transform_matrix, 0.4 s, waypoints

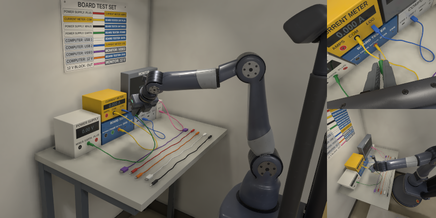R 600 98 165, 60 -28 -75, -41 -91 1, 9. Base. Camera -85 1008 569, 49 -81 -32, -85 -53 6
matrix: 0.684 -0.412 0.602 0.600 -0.305 -0.911 -0.277 0.098 0.662 0.006 -0.749 0.165; gripper: 0.009
base: 0.000 0.000 0.000

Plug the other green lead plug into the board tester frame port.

matrix: 0.741 -0.124 0.660 0.632 -0.092 -0.992 -0.083 0.133 0.665 0.001 -0.747 0.110; gripper: 0.000
